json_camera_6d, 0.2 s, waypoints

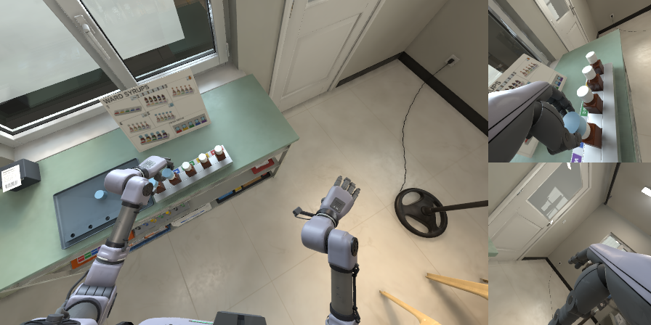R 325 111 677, 42 0 91, 49 -84 -23, 96, tips 15 -12 123, 26 105 124, 5 106 125, -16 106 122, -40 102 103. L -333 45 801, 0 35 94, -37 87 -32, 34, tips 15 -22 124, 23 -71 125, 5 -71 125, -12 -43 56, -28 -40 51. Base. Camera 916, 0 -36 -93
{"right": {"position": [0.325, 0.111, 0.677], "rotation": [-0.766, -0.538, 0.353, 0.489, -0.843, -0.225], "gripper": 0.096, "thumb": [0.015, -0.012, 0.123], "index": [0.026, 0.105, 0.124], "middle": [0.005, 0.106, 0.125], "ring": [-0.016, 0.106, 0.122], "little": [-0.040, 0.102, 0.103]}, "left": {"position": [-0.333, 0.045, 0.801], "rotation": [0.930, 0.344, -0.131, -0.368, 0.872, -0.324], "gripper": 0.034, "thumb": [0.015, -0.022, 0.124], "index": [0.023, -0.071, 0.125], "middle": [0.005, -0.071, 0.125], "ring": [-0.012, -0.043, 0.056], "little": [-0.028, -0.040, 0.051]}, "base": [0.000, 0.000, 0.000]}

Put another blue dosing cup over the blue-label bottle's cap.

{"right": {"position": [0.325, 0.111, 0.678], "rotation": [-0.766, -0.538, 0.353, 0.494, -0.843, -0.214], "gripper": 0.096, "thumb": [0.015, -0.012, 0.123], "index": [0.026, 0.105, 0.124], "middle": [0.005, 0.106, 0.125], "ring": [-0.016, 0.106, 0.122], "little": [-0.040, 0.102, 0.103]}, "left": {"position": [-0.332, 0.051, 0.815], "rotation": [0.930, 0.344, -0.131, -0.368, 0.872, -0.324], "gripper": 0.020, "thumb": [0.016, -0.034, 0.122], "index": [0.022, -0.064, 0.123], "middle": [0.005, -0.064, 0.123], "ring": [-0.012, -0.043, 0.056], "little": [-0.027, -0.040, 0.051]}, "base": [0.000, 0.000, 0.000]}
